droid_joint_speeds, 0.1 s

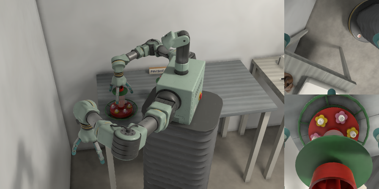R joints 74 43 -83 110 -137 108 49, 459 -194 146, 2 1 -100, -96 29 -2, 142, tips 0 -82 147, 71 41 147, -71 41 147. L joints 4 110 0 128 -101 98 -84, 301 423 317, 0 0 -100, 0 -100 0, 142, tips 0 82 147, 71 -41 147, -71 -41 147. Torso joints 486. Base. Camera -268 1215 1352, 30 -74 -61, -93 -36 -2

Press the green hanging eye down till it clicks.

[0.00, 0.00, 0.00, -0.01, 0.00, 0.00, -0.01, 0.00, 0.000, 0.000, 0.000, 0.000, 0.000, 0.000, 0.000, 0.000, 0.000, -0.02, 0.01, 0.02, 0.00, 0.01, 0.00, 0.00, 0.00, 0.000, 0.000, 0.000, 0.000, 0.000, 0.000, 0.000, 0.000, 0.000, -0.001, 0.000, 0.000, 0.00]
